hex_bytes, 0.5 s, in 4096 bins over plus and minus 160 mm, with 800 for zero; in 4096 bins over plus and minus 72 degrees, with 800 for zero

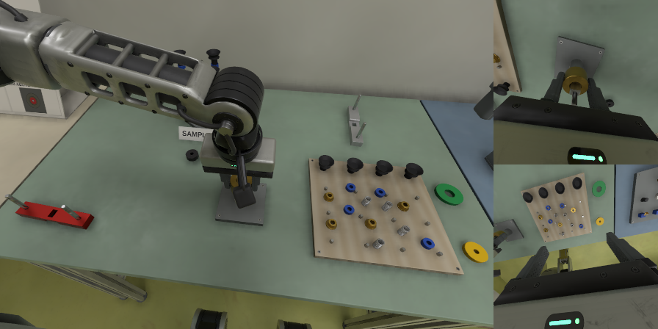R 333 158 205, 0 100 0, 99 0 -12, 110. L -10 366 249, 2 99 14, -99 0 12, 42. Base. Camera 1246, 0 78 63, 100 0 0

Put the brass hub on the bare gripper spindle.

80280D7FA80080080700080B80084C800800800B4B800800800
